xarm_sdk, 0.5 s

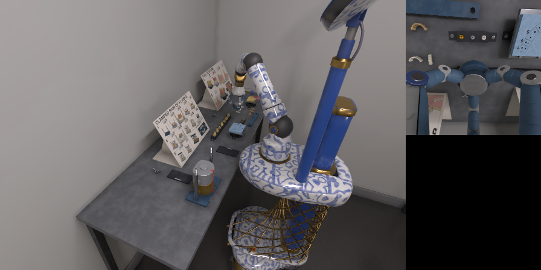R 321 -449 139, 1 -1 -100, 62 79 0, 33, tips 0 -25 133, 22 13 132, -20 12 132. Base. Camera 177 995 902, 21 -79 -58, -97 -26 0
arm.set_servo_cartesian([321.5, -449.2, 139.2, 179.9, 1.0, 141.9])
arm.set_gripper_position(199)
arm.move_thumb(0.0, -24.6, 133.0)
arm.move_index(22.0, 13.1, 132.4)
arm.move_middle(-20.5, 12.2, 131.9)
base.move(0.0, 0.0, 0.0)

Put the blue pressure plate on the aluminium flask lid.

arm.set_servo_cartesian([365.7, -313.0, 169.0, 179.6, 0.5, 142.0])
arm.set_gripper_position(111)
arm.move_thumb(0.0, -8.7, 123.0)
arm.move_index(2.9, 0.2, 117.4)
arm.move_middle(-2.6, 2.1, 119.0)
